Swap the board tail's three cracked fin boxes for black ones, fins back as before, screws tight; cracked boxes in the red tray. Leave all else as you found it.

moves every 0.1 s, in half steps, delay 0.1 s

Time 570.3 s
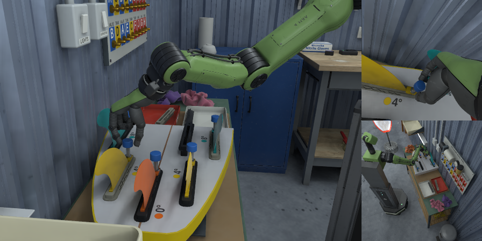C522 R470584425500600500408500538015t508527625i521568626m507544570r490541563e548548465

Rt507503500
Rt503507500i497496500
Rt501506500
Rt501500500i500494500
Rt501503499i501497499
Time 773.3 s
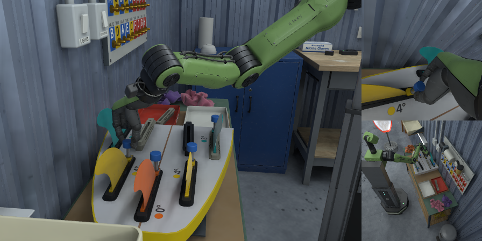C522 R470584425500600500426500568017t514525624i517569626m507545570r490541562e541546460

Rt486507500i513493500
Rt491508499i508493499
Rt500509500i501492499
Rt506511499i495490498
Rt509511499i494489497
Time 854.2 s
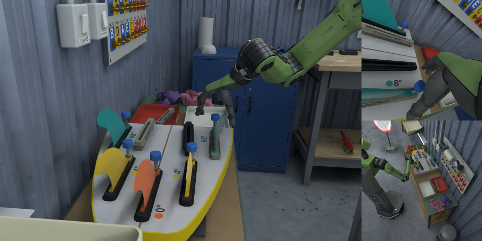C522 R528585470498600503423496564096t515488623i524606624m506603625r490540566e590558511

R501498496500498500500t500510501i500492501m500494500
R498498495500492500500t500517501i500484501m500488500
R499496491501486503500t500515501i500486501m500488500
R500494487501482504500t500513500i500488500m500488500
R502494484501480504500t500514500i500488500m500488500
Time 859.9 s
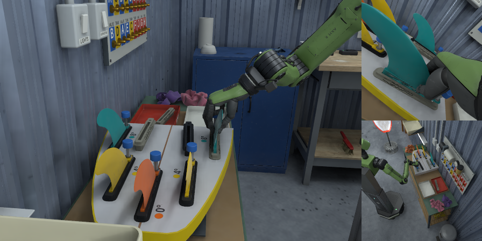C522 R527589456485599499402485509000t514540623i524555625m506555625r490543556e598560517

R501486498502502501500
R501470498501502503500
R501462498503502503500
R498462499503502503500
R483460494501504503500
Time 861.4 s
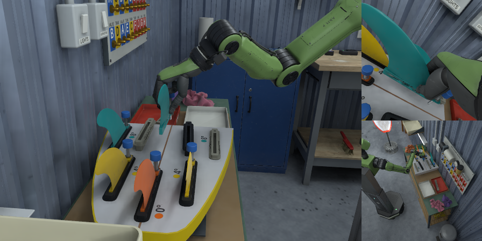C522 R492569441486599499401486510000t515540623i524555625m506554625r490543556e576551485

hold
R500498500500500500500
hold
hold
hold
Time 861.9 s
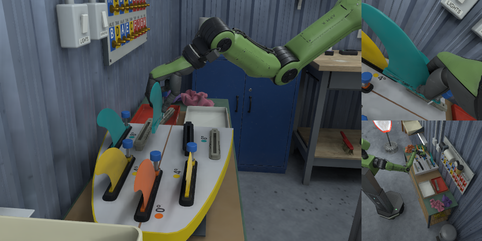C522 R489568440485599499401485508000t515540623i524555625m506554625r490543556e575549483

hold
Rt508545469i494473484r500501500
hold
B499500499
B499500497
B499500496
B499500495
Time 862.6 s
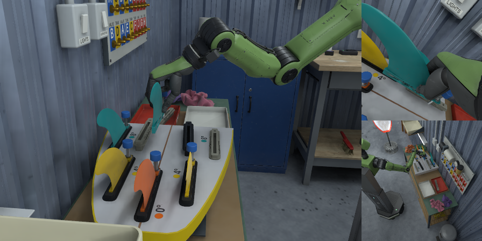C522 R489568440485599499401485509000t514539623i523555625m506554625r490543556e575549484

B498500495
B498500494
B498500493
B498500493
B498500493
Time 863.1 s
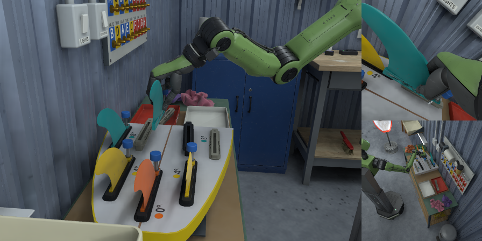C522 R489568445485599499402485511000t514539623i523555625m506554625r490543556e576549486

B497500492
B497500491
B497500491
B497500491
B497500491
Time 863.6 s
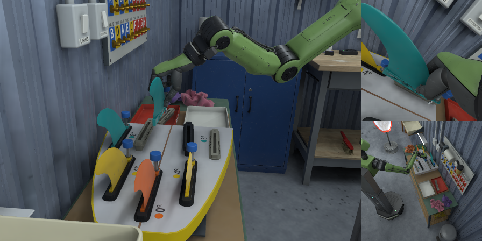C522 R490568452485599499402485514000t514539623i523555625m506554625r490543556e578549491

B497500491
B497500492
B497500492
B498500492
B498500492
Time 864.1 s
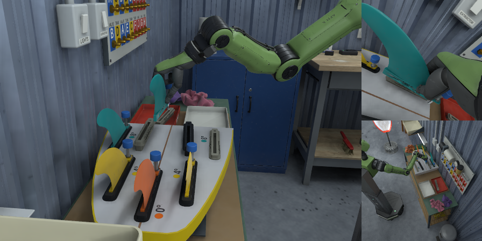C522 R491568459485599500403485517000t514539623i523555625m506554625r490543556e580549495

B498500492
B497500493
B498500493
B498500494
B498500495
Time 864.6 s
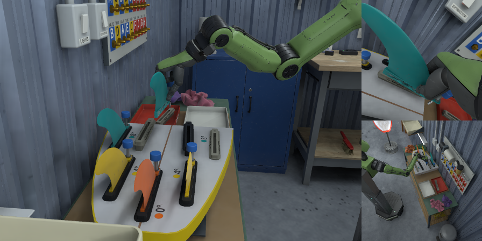C522 R491568466485599500403485520000t514539623i523555625m506554625r490543556e581549499

B498500496
B499500496
B499500497
B499500498
hold
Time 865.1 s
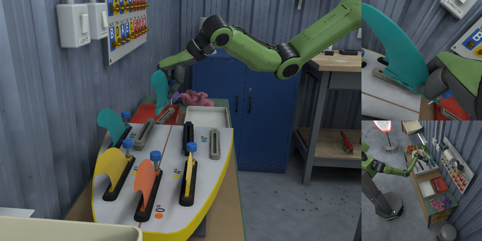C522 R492568469485599500403485521000t514539623i523555625m506554625r490543556e583549501

hold
hold
R485498495500498502500
R468496489499494504500
R451496481500490502500t508545470i494472483
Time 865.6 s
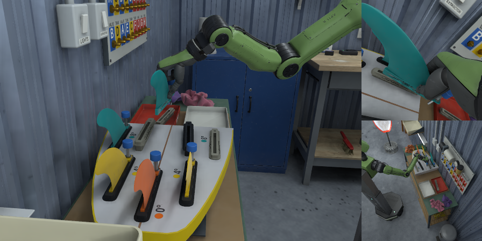C522 R490568469484599500403485520000t514539623i523555625m506554625r490543556e581548499

R444502477502488500500
R452516483504486501500
R467532493505488503500
R484536499502492502500
R496532501
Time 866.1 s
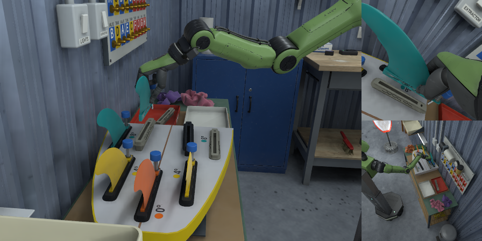C522 R478571465484599501402484510000t514539623i523555625m506554625r490544556e577543492

R500528500
R500526500
R500516500
hold
R502498500
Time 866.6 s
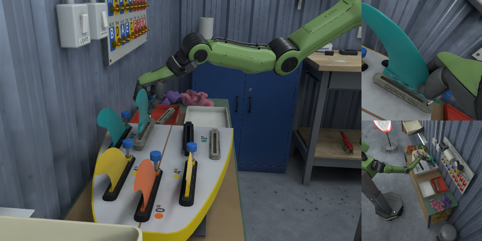C522 R478579465483599500402483508000t514539623i523555625m506554625r490544556e578544492

hold
R500498500500500500500
hold
R500502500
R502504500
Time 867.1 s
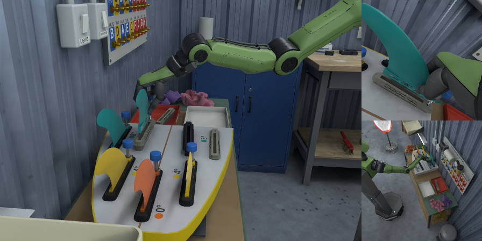C522 R478579465483599500402483508000t514539623i523555625m506554625r490544556e578544492

R502508500
R502508500498500502500
R500506500
hold
R500498500500500500500
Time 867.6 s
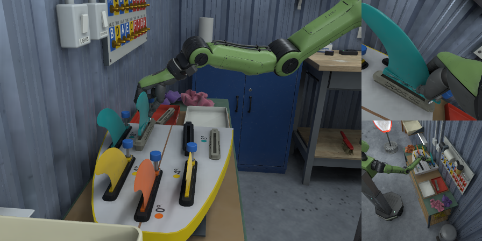C522 R478581465483598499402483509000t514539623i523555625m506554625r490544556e578544492

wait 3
R500500500t508544471
R500504500
R500508500500500498500
R502512500
R500510500
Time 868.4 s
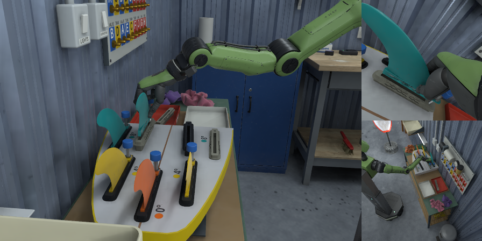C522 R478582466483599499402483509000t514539623i523555625m506554625r490544556e578544492

R498508500
R496504499
R500504500
R502502498
R502502498
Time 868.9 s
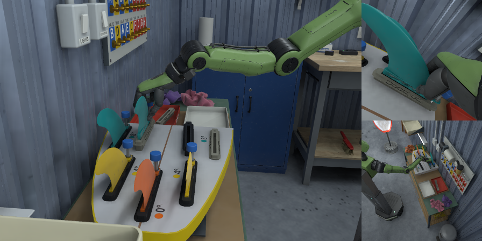C522 R477584466484599499402484508000t514539623i523555625m506554625r490544556e578544492

R500504498498500500500
R500508498
R500508500
R502510500500500502500
R502510500
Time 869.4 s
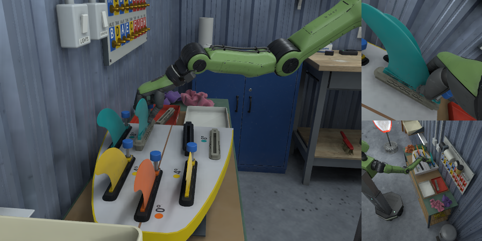C522 R477586466484599498402484509000t514539623i523555625m506554625r490544556e579545492

R500510500
R500506500
R500502498500500500500
hold
hold
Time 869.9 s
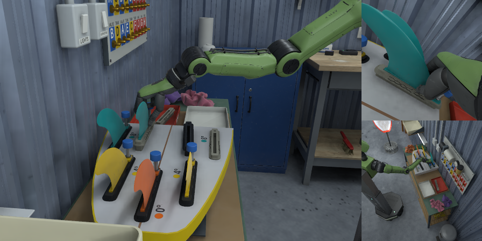C522 R477588466483599498402484509000t514539623i523555625m506554625r490544556e579545492

Rt504533483i495479489m499481489
Rt501510496i499494497m500494497
Rt500499500i499501500m500501500
Rt500498500i499502500m500502500
Rt500498500i499503500m500503500
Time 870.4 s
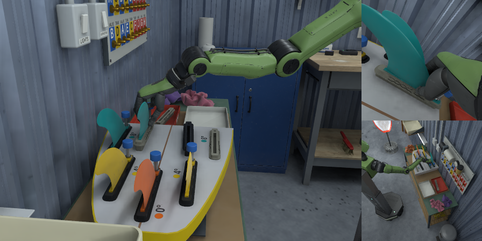C522 R477588466483599498402484509004t514537624i524556625m506556626r490544556e579545492

Rt500497500i500504500m500504500
Rt500489500i500511500m500511500r500498504
Rt501491501i500509501m500509500r500499505
Ri500505500r500499505
Ri500501500r500499505
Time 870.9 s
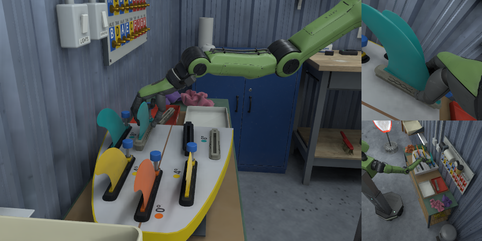C522 R477588466483599498402484509025t515527624i523567626m506567625r490542560e579545492

Rr500499504
Rr500499504
Rr500499502
hold
hold
R500482500500502500500
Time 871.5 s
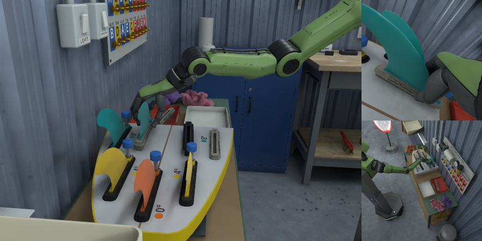C522 R477588465483599498402484509026t515526625i523567625m506567625r490540566e579545492

R500464500
R500450500500502500500
R502448498500504498500
R500450500
R500458500500502500500
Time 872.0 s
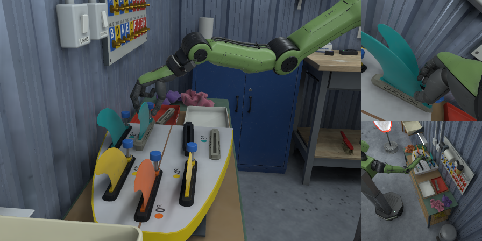C522 R478577465484599499402484511026t515526625i523567625m506567625r490540566e578543492

R500476500
hold
R500498500
hold
Ri500501500
Rt500496501i500506502m500497498
Rt500485502i498518503m499484486
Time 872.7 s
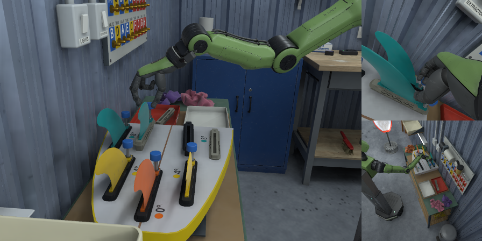C522 R477573465483599499402484512027t515526625i523568626m506567625r490540566e577542492

Rt500472501i495529500m499479469
Rt500469497i493529496m500483459
Rt500477496i494519495m501493467
Rm501498485
Rt500496499i499503499m501499494
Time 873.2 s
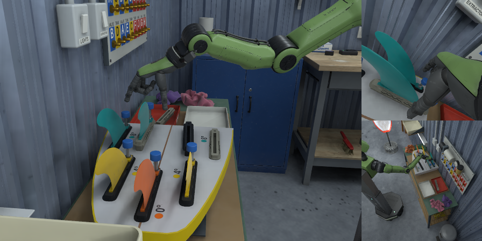C522 R477573465483599499402484512069t515490624i516604624m506544578r490540566e577542492

Rm500500497
hold
hold
hold
R516494500502500498500t500507501i500486502
R534488501503502497500t500511501i500481497
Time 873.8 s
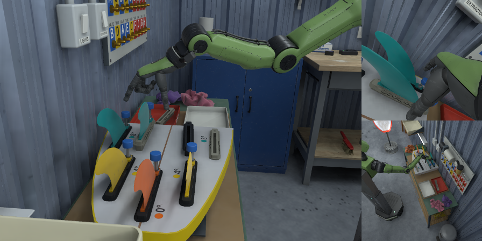C522 R478573465484599499402484512071t515488623i515605624m506543574r490540566e577542492

R551484503503504495500t500513500i500484494
R559482501503504495500t500511497i500487484
R564486498503502495500t500511491i501489487
R565490494503502495500t500513483i501490491
R564498489501500494500t500510486i501491498
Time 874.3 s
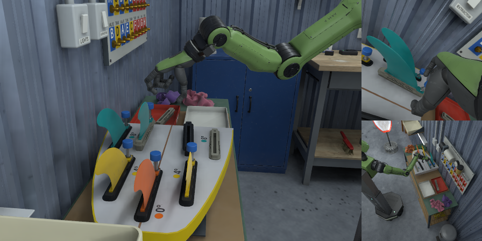C522 R494568466488599503402487514033t516512615i516575608m506543574r490540566e583550499

R563508483t501511491i501494499
R562516479499498494500t502510498i501495500
R559522474497496493500t501509500i500498500
R555526473495496495500t500504498i501493497m500500499r500500499
R553530473495496495500t499497500i500498500m501500500r500500501
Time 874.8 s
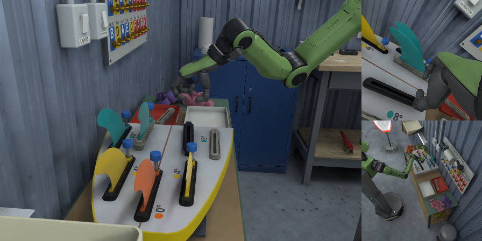C522 R509572461492600501401491512015t517525607i517568608m506543574r490540566e589556501

R553532473493496494500t500501500r500500501
R551536474493498494500m500500501
R546540475491498496500i500498499
R542544478490498498500t501511496i502488495m500500498r500500498
R530548484492498498500t501501500i500501500m500501500r500500499
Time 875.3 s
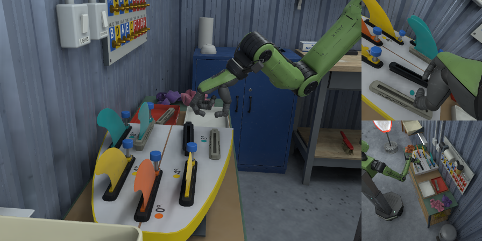C522 R523581455495600494401496510012t517527606i518564607m506543574r490540566e599563501

R517548489494498499500i499504502
R508542493496498499500t500496502m500500501r500500501
R501532496496500499500
R500528500
R500526500498500502500
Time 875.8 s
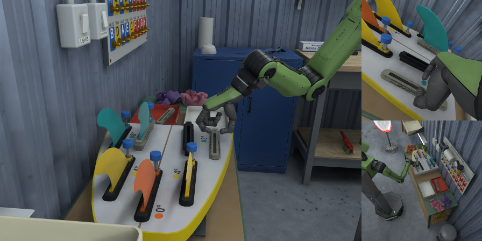C522 R526592453497599490400498509011t518528607i517566608m507544574r490540566e605567503

R500516500498500502500
hold
hold
R500508498
R500514498498500500500
R500518498
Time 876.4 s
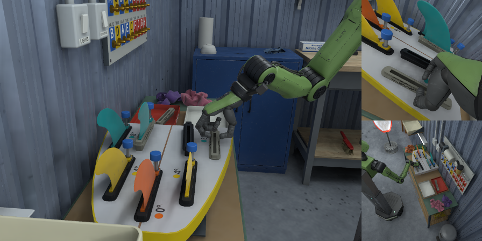C522 R526596452496599488400498509011t518528607i517566608m507543574r490540566e607568503

R500516500498500500500
R500510500
hold
hold
Rt500504500i501496500
Rt500505500i501495500
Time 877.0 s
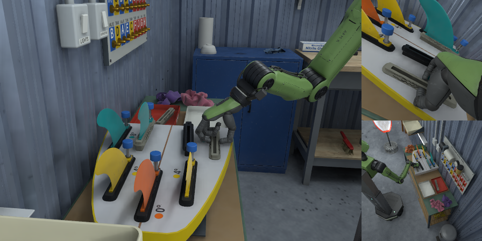C522 R526599452497599487400498509011t518528607i517566608m507543574r490540566e608568503

Ri501495500
Rt500501500i500499500
Rt500501498i500497498m500500499r500500499
Rt501505496i501493496m500500497r500500497
Rt501508496i502491495
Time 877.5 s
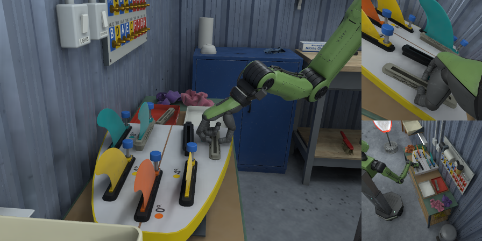C522 R526599452497599487400498509006t518532606i518561608m507543574r490540566e608568503

Rt501507497m500500497r500500497
Rt500509497i501490496m500500497r500500497
Rm500500497r500500497
Rm500500497r500500497
Rt501509496m500500497r500501497
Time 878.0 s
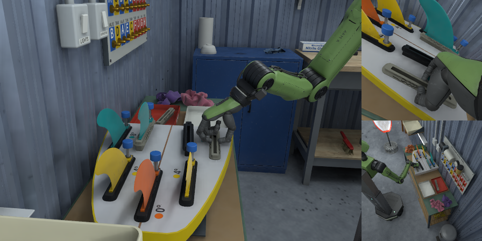C522 R526599452497599487400498509005t517532606i518561608m507544568r490540560e608568503

R500494500
R500488500502500500500m500500497r500501498
R500484500
R500484500
R500484500m500501498r500501499
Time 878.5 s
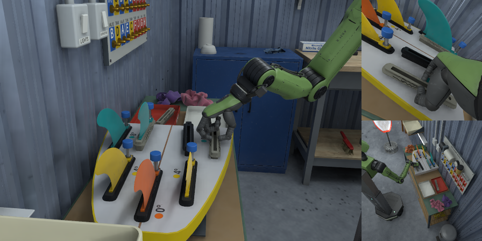C522 R526597452496599488400497509005t518532607i518561608m507544564r490542557e607568503

R500482498502500498500
R500472498
R501460496502500500500
R500446480502496500500
R499436459500492498500
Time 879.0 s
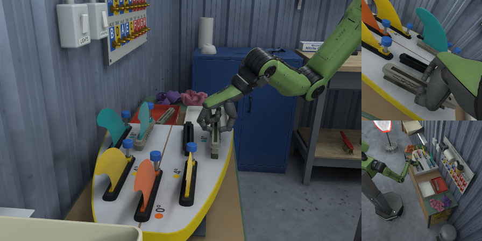C522 R526589452496599489400497509006t518532607i518561608m507545563r490542556e605567502

R498436436498486498500
R497442421496482499500
R496446415496478499500
R498448416498474500500
R499454428500476500500
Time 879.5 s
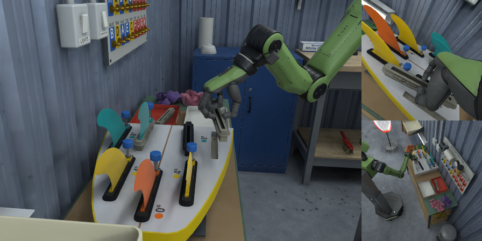C522 R525571431500599487400499490006t518532607i518561608m507545563r490542556e597562482

R500466445500480500500
R501482469
R501494488
hold
hold
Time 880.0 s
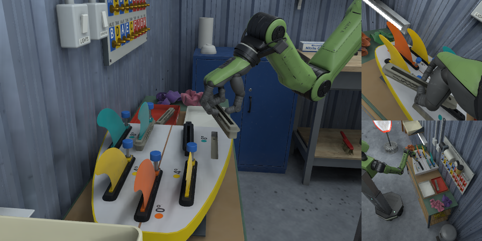C522 R525567423501599487402499482006t518532607i518561608m507545563r490542556e596559475

B500500499
B502500494
B506500485
B510500474
R498500502 B515500464
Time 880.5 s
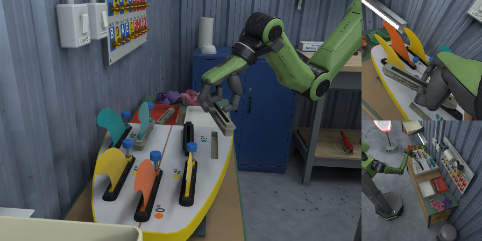C522 R522567428500599487401498486006t518532607i518561608m507545563r490542556e594559477

R498500502 B518499455
R498500502 B522499446
B525499439
R500500502 B528498433
R500502500500500500500 B529498426
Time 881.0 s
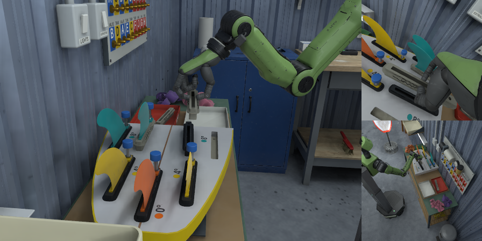C522 R508567453498599487400498504006t518532607i518561608m507545563r490542556e589559486

R500500502 B531498423
B532498422
B532497420
B532497420
R501500502 B532497423
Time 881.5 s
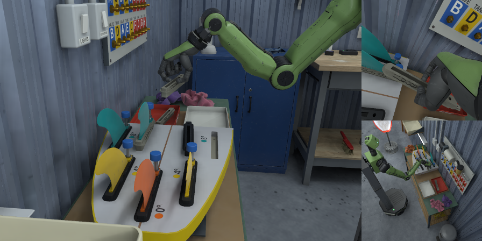C522 R495567503494599489407498536006t518532607i518561608m507545563r490542556e583559510

B530498428
B528498431
B526498437
B524498442
B520499451
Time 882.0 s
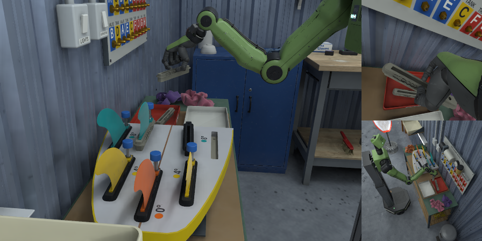C522 R497567542491599491419498558006t518532607i518561608m507545563r490542556e583559527

R501500497t500509496i502490494r500501499 B516499460
R500498497 B512499470
B508499479
R502498499 B504499490
R500498497
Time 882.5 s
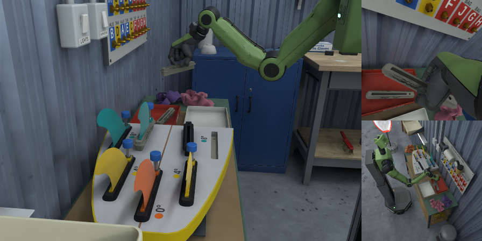C522 R500567557490599491425499566006t517532607i518561608m507545563r490543555e584559533

R500498497
hold
hold
hold
R483516496499498498500 B500500500
